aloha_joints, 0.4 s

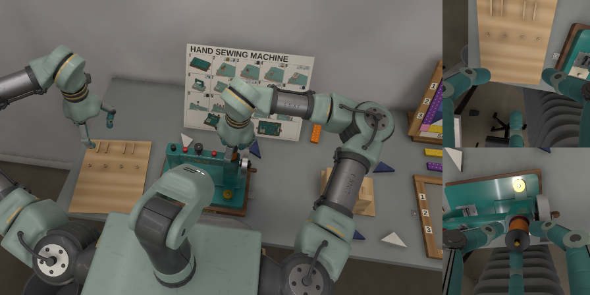R joints 97 25 -81 118 -123 115 4, 421 -51 239, 11 7 -99, -61 -78 -12, 36, tips 0 -26 147, 23 13 147, -22 13 146. L joints 125 62 -114 116 -108 109 -33, 410 333 255, 0 0 -100, 66 -75 0, 70, tips 0 43 146, 37 -22 146, -37 -22 146. Torso joints 409. Base. Camera -129 -91 1047, 56 7 -83, 14 -99 1
[2.189, 1.087, -1.997, 2.031, -1.886, 1.906, -0.583, 0.49, 0.000, 0.043, 0.146, 0.037, -0.022, 0.146, -0.037, -0.022, 0.146, 1.699, 0.438, -1.412, 2.060, -2.153, 2.009, 0.063, 0.25, 0.000, -0.026, 0.147, 0.023, 0.013, 0.147, -0.022, 0.013, 0.146, 0.409, 0.000, 0.000, 0.000]

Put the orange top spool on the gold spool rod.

[2.189, 1.086, -1.997, 2.032, -1.886, 1.906, -0.582, 0.49, 0.000, 0.043, 0.146, 0.037, -0.022, 0.146, -0.037, -0.022, 0.146, 1.770, 0.485, -1.384, 2.045, -2.082, 2.049, -0.005, 0.48, 0.000, -0.043, 0.147, 0.037, 0.021, 0.147, -0.038, 0.021, 0.146, 0.409, 0.000, 0.000, 0.000]
